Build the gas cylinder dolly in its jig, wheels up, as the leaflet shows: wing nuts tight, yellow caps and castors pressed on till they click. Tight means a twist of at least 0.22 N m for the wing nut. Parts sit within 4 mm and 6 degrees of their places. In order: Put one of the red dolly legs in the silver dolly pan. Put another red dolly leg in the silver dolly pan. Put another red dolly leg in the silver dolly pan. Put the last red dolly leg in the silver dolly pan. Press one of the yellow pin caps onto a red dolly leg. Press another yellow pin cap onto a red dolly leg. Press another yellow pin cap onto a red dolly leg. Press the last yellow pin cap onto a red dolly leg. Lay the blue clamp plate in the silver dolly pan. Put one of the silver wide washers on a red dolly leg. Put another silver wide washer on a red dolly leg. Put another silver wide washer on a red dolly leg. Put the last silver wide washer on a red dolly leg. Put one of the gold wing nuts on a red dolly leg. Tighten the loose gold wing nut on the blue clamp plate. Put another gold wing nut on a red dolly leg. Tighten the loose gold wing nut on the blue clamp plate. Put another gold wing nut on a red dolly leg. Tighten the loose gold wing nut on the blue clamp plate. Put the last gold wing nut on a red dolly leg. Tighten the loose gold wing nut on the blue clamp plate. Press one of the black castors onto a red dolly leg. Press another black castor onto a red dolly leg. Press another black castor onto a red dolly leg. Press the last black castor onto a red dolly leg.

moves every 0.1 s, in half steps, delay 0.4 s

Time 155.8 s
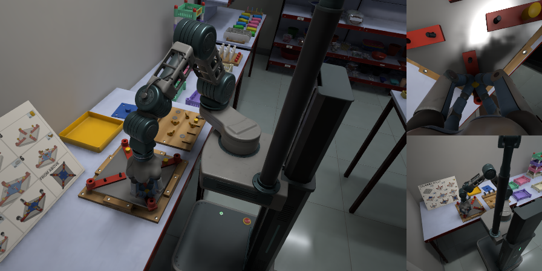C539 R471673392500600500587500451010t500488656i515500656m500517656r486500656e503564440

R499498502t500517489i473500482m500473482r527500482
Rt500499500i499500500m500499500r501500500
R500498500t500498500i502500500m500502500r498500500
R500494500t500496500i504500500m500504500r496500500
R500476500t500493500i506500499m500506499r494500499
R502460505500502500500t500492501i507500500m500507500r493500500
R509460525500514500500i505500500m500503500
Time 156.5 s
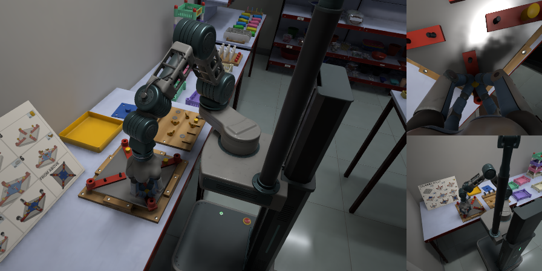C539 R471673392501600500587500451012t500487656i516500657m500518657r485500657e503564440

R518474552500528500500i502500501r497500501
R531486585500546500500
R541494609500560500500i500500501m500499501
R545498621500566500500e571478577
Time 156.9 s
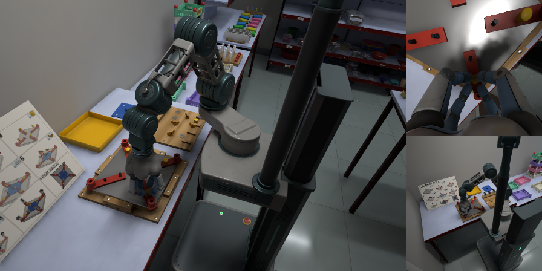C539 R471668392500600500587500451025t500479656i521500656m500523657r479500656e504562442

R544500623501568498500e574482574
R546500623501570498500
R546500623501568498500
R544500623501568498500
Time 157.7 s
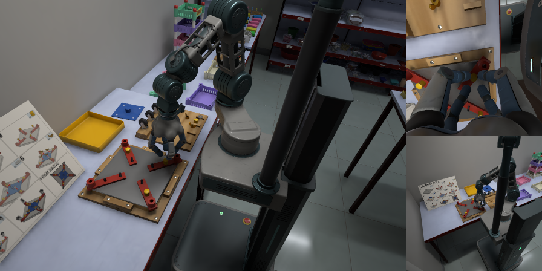C539 R486664434500600499526499403028t500477657i524500658m500524658r476500657e529553469

R544500623502568501500e572502498
R546500623503568499500e556502494
R544502623503568499500
R543504622500566500500
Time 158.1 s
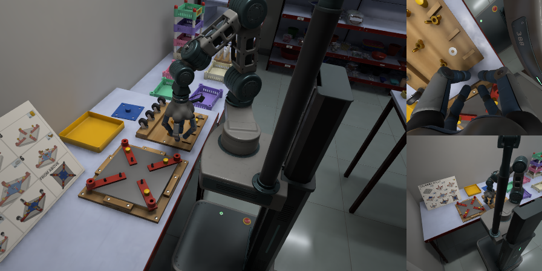C539 R495664460500600499477499403028t500477657i524500658m500524658r476500657e545551479

R540508612500562500500
R531516585503548499500
R518522552503530499500
R508516524502514501500
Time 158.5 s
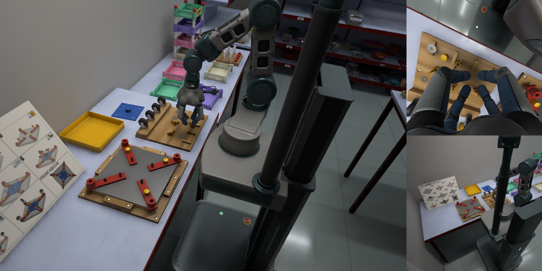C539 R504665485500600500433500425028t500477657i524500658m500524658r476500657e557551478

hold
hold
hold
hold
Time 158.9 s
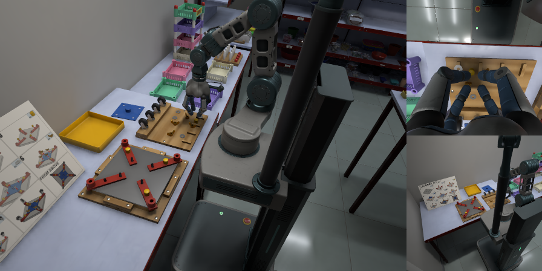C539 R511668503500600499412500453028t500477657i524500658m500524658r476500657e558552482

hold
R500506500t500503501i496500500m500496500r504500500
R500512500t500507497i487500494m500486494r513500495
R500514500t500503500i497500500m500497500r503500500
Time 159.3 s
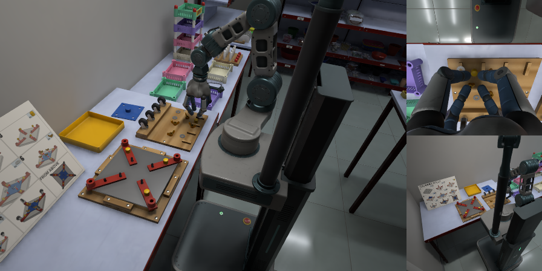C539 R511668504500600500411500455028t500477657i524500658m500524658r476500657e557552482

R500514500t500509496i485500493m500485493r514500493
R500514500t500497502i504500502m500503502r497500502
R500514500t500506497i490500495m500490495r510500495
R500514500t500496503i508500504m500508504r493500504
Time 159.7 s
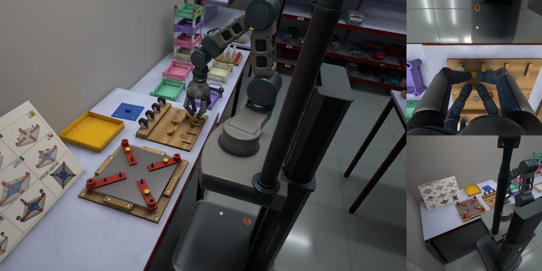C539 R511670504500600500411500454017t500481656i517500656m500517656r482500656e556552483

R502514501t500497502i506500503m500507503
R502514501
R500514500
R496514500
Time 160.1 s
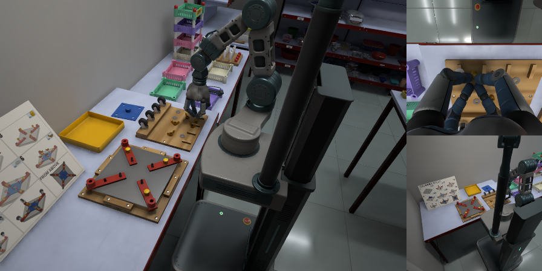C539 R511673504500600500411500454009t500484655i513500654m500512654r487500654e554553484

R493516502
R490512503
R490508503
R495508502
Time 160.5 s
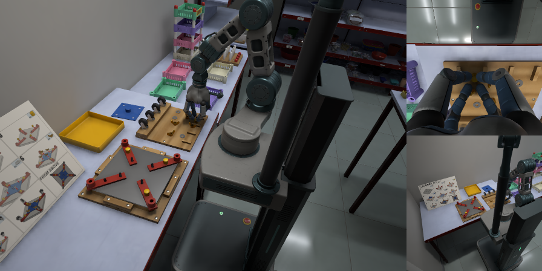C539 R511676504500600500411500454021t500480658i519500657m500520657r481500657e552554485

R500510500
R503506499
hold
hold
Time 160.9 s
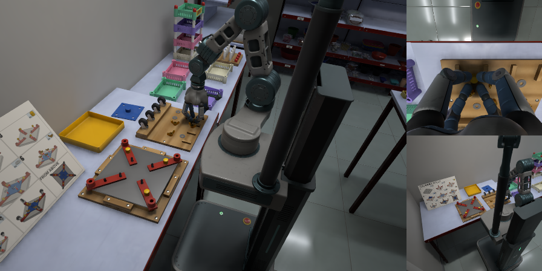C539 R509678505500600500411500454021t500480658i520500657m500520658r480500658e549555486

hold
Rt500506500i496500501m500495500r505500500
hold
Rt500506500i495500500m500495500r505500500
Rt500502499i498500499m500498499r502500499
Rt500510494i486500492m500486492r514500492
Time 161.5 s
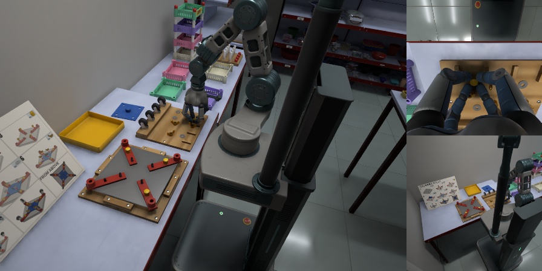C539 R510679505500600500411500454021t500480658i519500657m500520658r480500658e548555487

Rt500517489i475500484m500475484r525500484
Rt500522486i468500478m500468478r532500478
Rm500469479
R500488500t500520488
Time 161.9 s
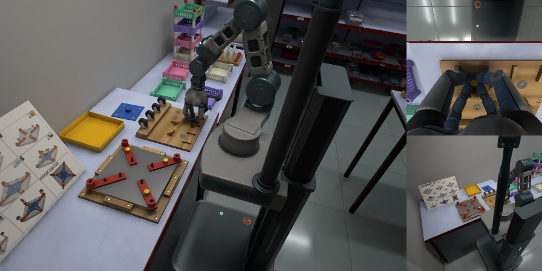C539 R510679505500600500411500454015t500484659i517500658m500517658r483500658e548555487

R500468500
R491456486500498500500
R472462461501494498500
R449474433501490498500
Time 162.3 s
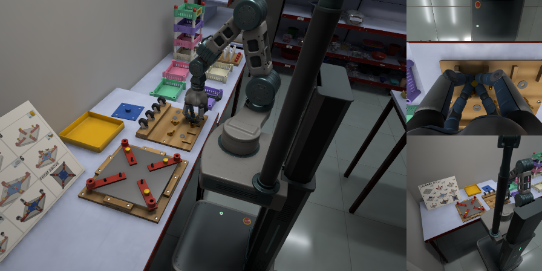C539 R510679505500600500411500454011t500486657i515500657m500516657r485500657e548555487

R429484408498486499500e471502480
R419486393498484499500
R417486388500482500500
R415488387500482500500
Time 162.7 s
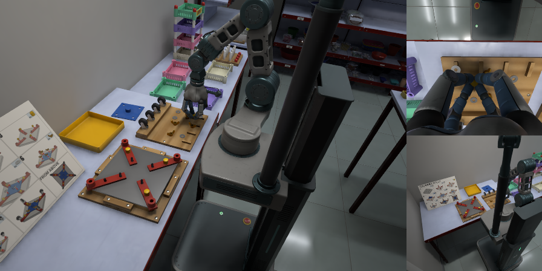C539 R507672501500600500412500453011t500486657i515500657m500515657r485500657e552553483

R415488387498484499500
R415488387497484501500
R415488387499482502500e428518465
R417488388499482502500e425522460
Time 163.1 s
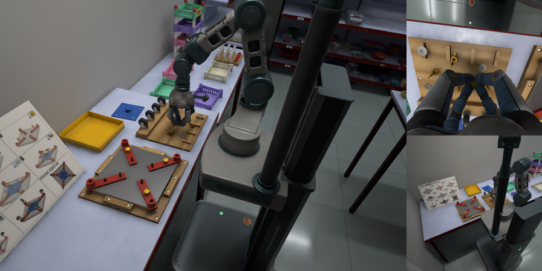C539 R492669481500600501417501444011t500486657i515500657m500515657r485500657e544553479

R417486388499484502500e422522457
R414486389500484500500e422526452
R414488389500482500500
R415488387497482501500
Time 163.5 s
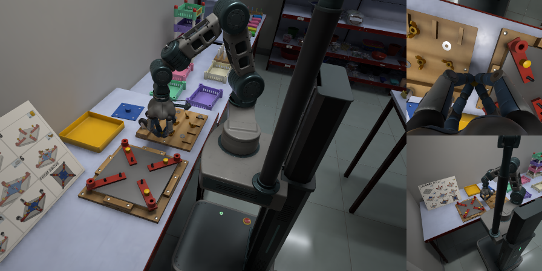C539 R474666457500600500425501434011t500486657i515500657m500515657r485500657e528556473

R415488387497484501500
R416492390499484502500
R421502394499484502500
R437516415499488502500
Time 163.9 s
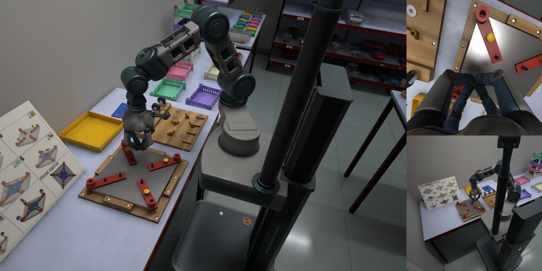C539 R457663434501600501433501425011t500486657i515500657m500515657r485500657e511561463

R458534447499492502500
R481534477
R494518493
hold
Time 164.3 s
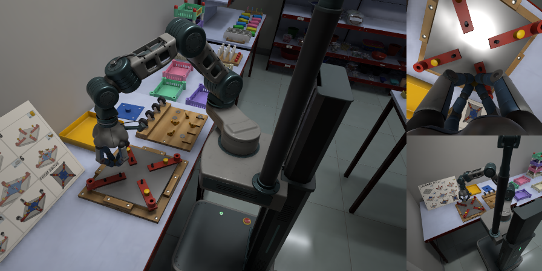C539 R440662411501600500443501418011t500486657i515500657m500515657r485500657e494569450

hold
hold
R499502502t500523486i464500473m500464474r536500474
R499504502t500531478i454500459m500454459r546500459
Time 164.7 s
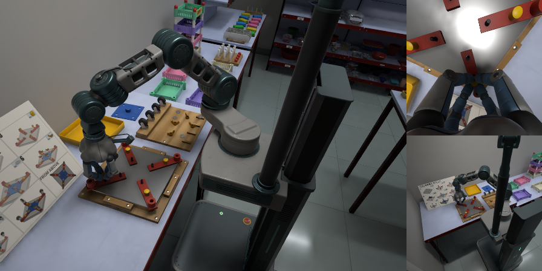C539 R435667403500600500446501416011t500486657i515500657m500515657r485500657e487574444

R499512502t500532476i453500456m500453456r547500456
R501518503e500512500
R502522501
R500522500
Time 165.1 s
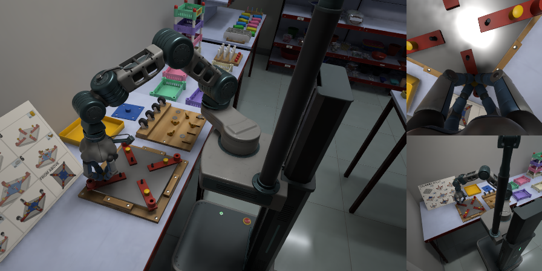C539 R434668403500600500446500416011t500486657i515500657m500515657r485500657e487574444

R500524500
R500524500
R500530500
R500536500t500533475m500454457
